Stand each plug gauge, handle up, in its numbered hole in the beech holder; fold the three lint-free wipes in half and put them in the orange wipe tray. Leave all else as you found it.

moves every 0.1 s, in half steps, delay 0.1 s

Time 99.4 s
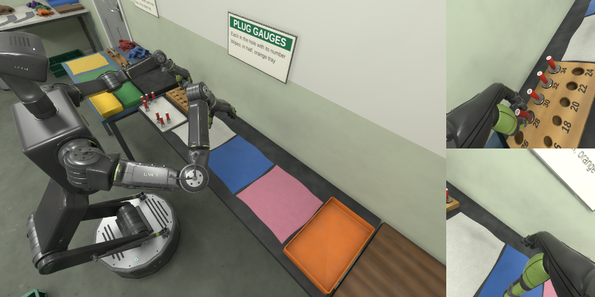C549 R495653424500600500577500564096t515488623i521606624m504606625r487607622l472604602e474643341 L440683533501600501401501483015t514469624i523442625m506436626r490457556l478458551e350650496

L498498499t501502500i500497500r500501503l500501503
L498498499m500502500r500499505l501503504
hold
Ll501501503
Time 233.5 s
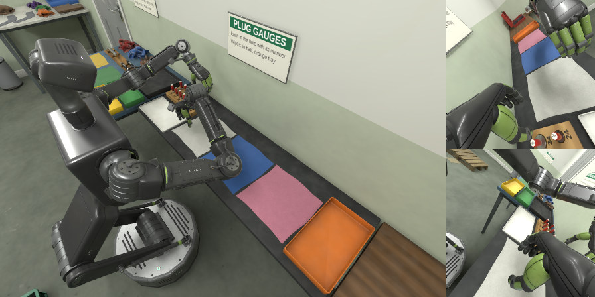C549 R454662433500600500437500577052t515513624i521580626m504580625r488580622l473584609e501650358 L470660489499600500422499562053t515488624i521421625m504420625r487419622l473415609e387640487

R498522499t500502500i500497500m500498500l500496500 L537498454500506500500t500497500r500502500l500504500
R498522499t501515497i500488498m500492499 L536498456500506500500t500499500i500502500m500501500
R498522499t499494500i500501500m500497500 L536500456500506500500t500495500i500504500m500502500
R498522499i500502500 L537502454500506500500t500498500i500501500m500501500
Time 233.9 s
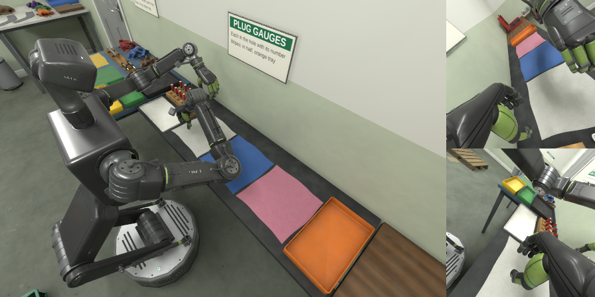C549 R454667434500600500437500577035t516525623i521573625m504576625r488578622l473580609e500653357 L478661480499600500425499566048t515485624i521423626m504422625r487422622l473420609e395640484

R500522500t499491502i500505501 L536506456500506500500t500493500i500503500m500502500
R499522498t500496501 L534514457501508498500t500501500i500498500m500499500
R498520499 L531522461501508498500m500499500
R498520499 L527534468500506500500i500498500
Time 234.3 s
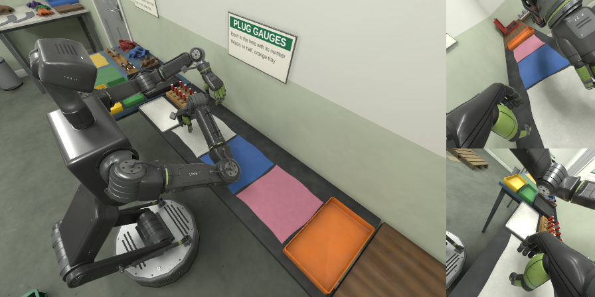C549 R454673434500600500437500577045t515516624i521577625m504577625r488578622l473580609e499656356 L486663470499600500429499570043t515481624i521424626m504423625r487422622l473420609e402641480

R498522499 L521542474500506500500
R498522499 L513548481500506500500e509516490
R498520501 L507550487500506500500
R498520501 L502548494500506500500
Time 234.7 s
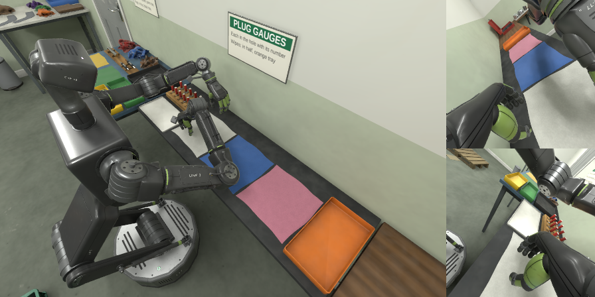C549 R453678435500600500437500577045t515517624i521577625m504577625r488578622l473580609e498659354 L491673465498600500432499573046t515484624i521423626m504422625r487422622l473420609e406644476

R498518501 L499546496500504500500
R498514499 L499540498501504498500
R499512498 L498532499501504498500
R499508498 L498520499500502500500
